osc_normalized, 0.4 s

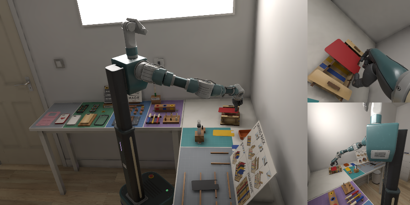R 646 -362 79, 1 -8 -100, 74 67 -5, 27, tips 16 18 107, 16 76 108, 6 43 74, -10 41 66, -21 39 59. Base. Camera -796 -1478 1115, 49 74 -46, 80 -59 -11

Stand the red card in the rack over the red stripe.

[-0.269, 0.354, 0.108, -0.515, 0.225, 0.361, 0.61, -0.001, 0.004, 0.001, 0.002, -0.023, -0.001, 0.000, 0.006, -0.001, 0.000, -0.006, 0.000, 0.000, 0.000, 0.000, 0.000, 0.000, 0.000]
